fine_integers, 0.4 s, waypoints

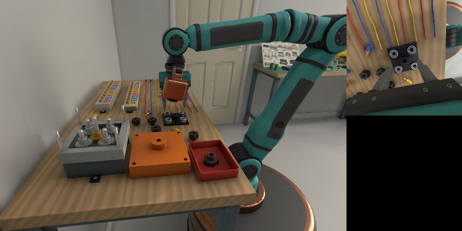R 369 79 67, 0 0 -100, -96 -26 0, 66. Camera 273 731 349, 14 -88 -45, -99 -15 -1
36856,7875,6742,-24974,19050,-53,6614

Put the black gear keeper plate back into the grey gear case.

36840,7815,5054,-24977,19057,-59,4414
